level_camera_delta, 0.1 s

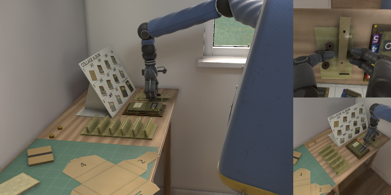R 25 639 1730, 8 100 -2, -24 0 -97, 40, tips 0 -32 159, 15 31 160, -15 31 160. Base. Camera 654, -1 35 94, 100 2 0

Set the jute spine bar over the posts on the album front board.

R500504499500500500501t500500500i500500500m500500499 B500500500
